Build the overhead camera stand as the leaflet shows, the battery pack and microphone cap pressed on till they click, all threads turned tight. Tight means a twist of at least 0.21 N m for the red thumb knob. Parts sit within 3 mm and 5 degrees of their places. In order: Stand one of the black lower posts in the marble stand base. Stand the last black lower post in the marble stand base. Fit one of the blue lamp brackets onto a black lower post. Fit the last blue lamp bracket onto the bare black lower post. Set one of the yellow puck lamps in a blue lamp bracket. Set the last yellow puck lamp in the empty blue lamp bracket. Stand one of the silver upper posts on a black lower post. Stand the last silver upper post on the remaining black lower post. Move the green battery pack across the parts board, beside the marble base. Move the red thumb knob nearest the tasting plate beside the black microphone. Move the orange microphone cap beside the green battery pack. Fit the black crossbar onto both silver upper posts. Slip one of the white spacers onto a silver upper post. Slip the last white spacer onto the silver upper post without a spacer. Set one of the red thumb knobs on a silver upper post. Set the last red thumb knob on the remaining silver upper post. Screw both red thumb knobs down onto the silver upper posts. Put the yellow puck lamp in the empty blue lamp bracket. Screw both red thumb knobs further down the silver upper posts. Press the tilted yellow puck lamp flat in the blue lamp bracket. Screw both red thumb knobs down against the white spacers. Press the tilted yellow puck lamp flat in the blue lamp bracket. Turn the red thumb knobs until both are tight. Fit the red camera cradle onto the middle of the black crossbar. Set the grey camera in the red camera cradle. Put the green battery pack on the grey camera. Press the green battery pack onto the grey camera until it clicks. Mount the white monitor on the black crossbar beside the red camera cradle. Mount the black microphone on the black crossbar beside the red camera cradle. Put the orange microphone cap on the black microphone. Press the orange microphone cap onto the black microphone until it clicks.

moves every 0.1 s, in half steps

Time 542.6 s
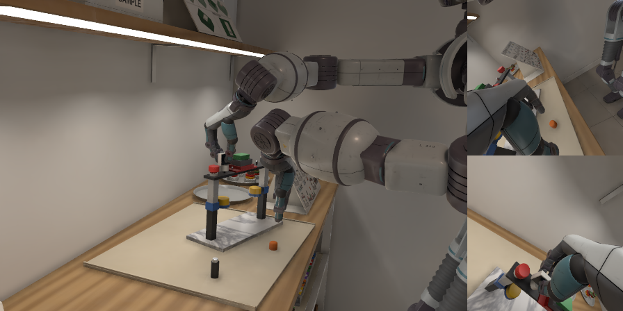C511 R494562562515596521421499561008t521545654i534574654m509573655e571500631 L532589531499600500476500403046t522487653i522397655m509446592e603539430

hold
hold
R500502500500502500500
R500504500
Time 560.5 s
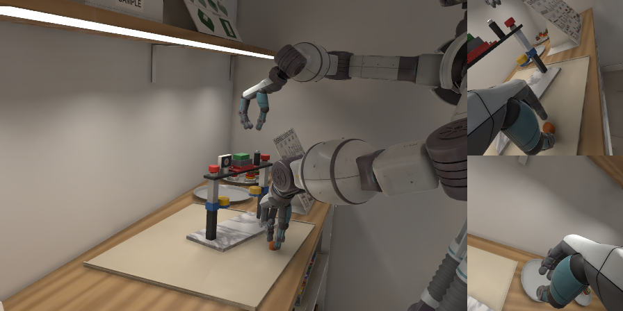C511 R518547634500600500421500561021t521537653i534579654m509579655e607491712 L530617547499600500534501406015t521467653i523418655m508445593e596532431

L500512500t500495500i501506500
Lt500496500i501506500
Lt500499500i500504500
Lt500497499i500504499m500500499
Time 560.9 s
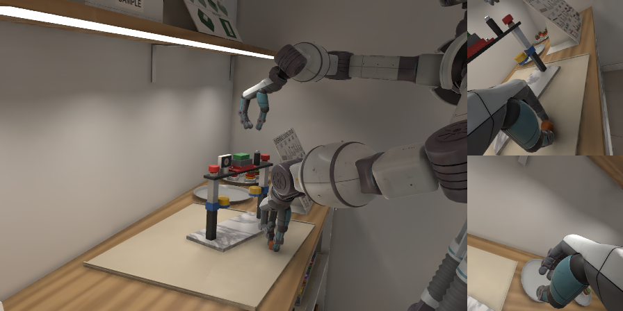C511 R518547634500600500421500561021t521537653i534579654m509579655e607491712 L530619548499600500534501406009t521463654i523423656m508445593e596533431

Lt501494498i501507497m500500496
L500498498t501490497i502509497
L500486500m500500496
L500474500m500500496
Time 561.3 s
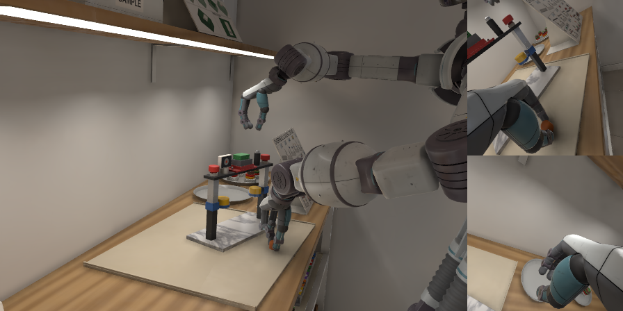C511 R518547634500600500421500561021t521537653i534579654m509579655e607491712 L530618547499600500534501406008t521462653i524424655m508445589e596532431

L500466500i501509498m500500496
L500466500m500500496
L500478500
L500492500i501509497m500500496
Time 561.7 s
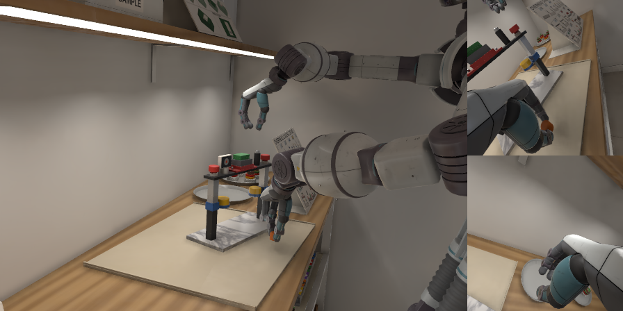C511 R518547634500600500421500561021t521537653i534579654m509579655e607491712 L531612547499600500534501406008t521462653i524424655m508445584e596529430

hold
Lm500500496
L500496500
L500484500
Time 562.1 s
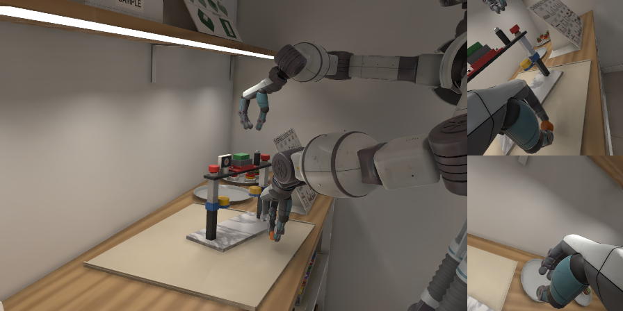C511 R518547634500600500421500561021t521537653i534579654m509579655e607491712 L531611547499600500534501406008t521462653i524424655m509445580e596529430

L500470500
L498448500t502491498m500499499
L498430502
L499414508
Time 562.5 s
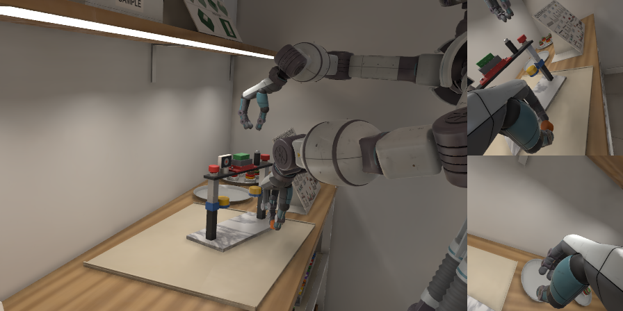C511 R518547634500600500421500561021t521537653i534579654m509579655e607491712 L530601547499600500534501406008t521463653i524424655m509444579e596525428

L495404517
L492402531
L488406543
L486412554e453508534
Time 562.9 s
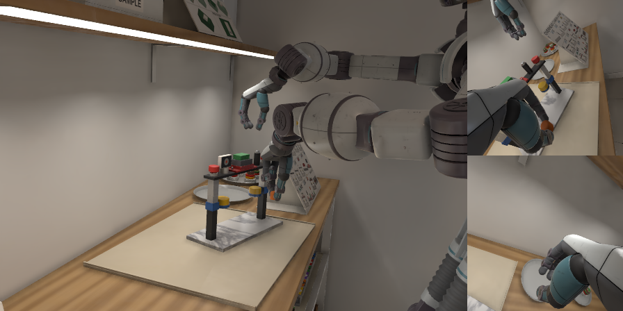C511 R518547634500600500421500561021t521537653i534579654m509579655e607491712 L529581553499600500534501406009t522463653i524424655m509444579e592523430

L482418564
L481426574
L480430578500498500500
L481436582
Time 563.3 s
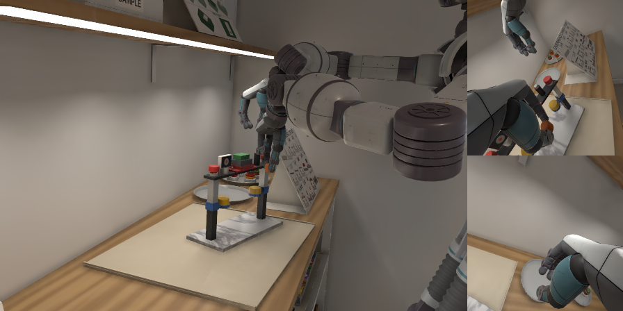C511 R518547634500600500421500561021t521537653i534579654m509579655e606492712 L525565568499600500535501406009t522463653i524424655m509444579e580527441

L481442584
L481446584
L479452582500498502500
L482470576
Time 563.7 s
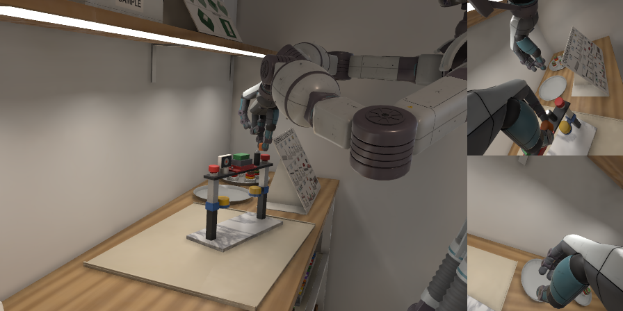C511 R518547634500600500421500561021t521537653i534579654m509579655e606492712 L521553585499600500535501406009t522463653i524424655m509444579e566531459

L484490566
L493510541
L497522516
L500518502
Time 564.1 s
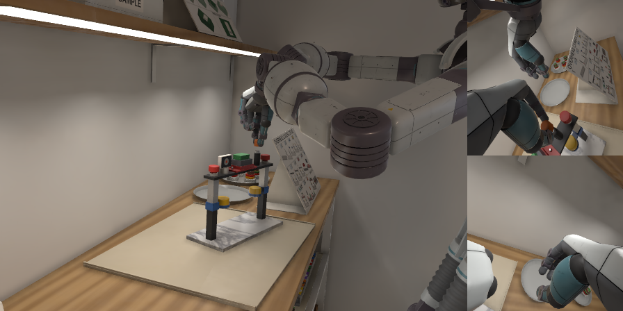C511 R518547634500600500421500561021t521537653i534579654m509579655e606492712 L519554595499600500536500407009t522463653i524424655m509444579e561534468

L500508498
hold
hold
L500502502502500502500
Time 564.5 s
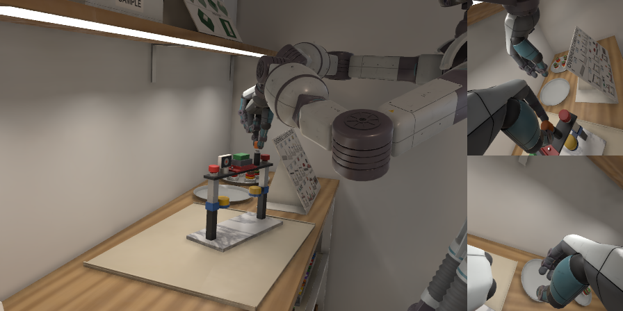C511 R518547634500600500421500561021t521537653i534579654m509579655e607492712 L519555595498600500536501407009t522463653i524424655m509444579e561534467

L500504500501500504500
R500500500 L500510498
L500512498
L500514500
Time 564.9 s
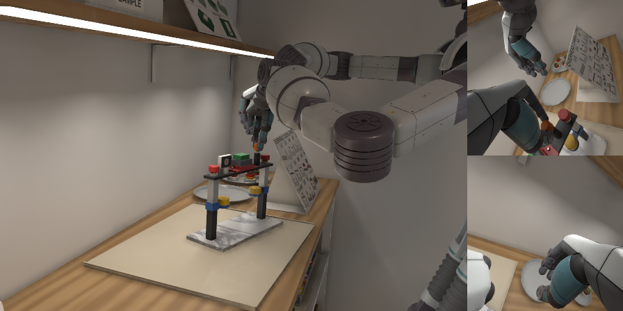C511 R518547634500600500421500561021t521537653i534579654m509579655e607492712 L519557595496600501536502407009t522463653i524424655m509444579e562535467

L500512500
Le501496496
hold
hold
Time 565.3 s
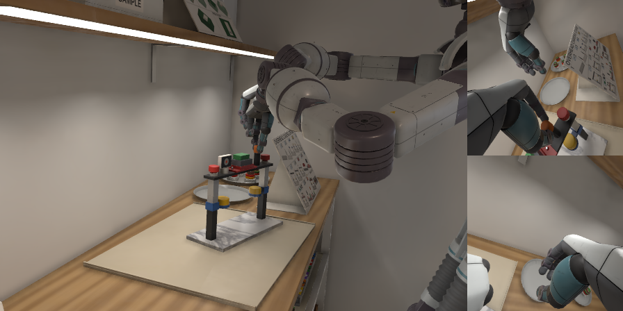C511 R518547634500600500421500561021t521537653i534579654m509579655e607492712 L519558595496600501536502407009t522463653i524424655m509444579e562535466

hold
L500502500t502493498i501506498
Lt501498500i500502500
L500502500t500501500i500499500
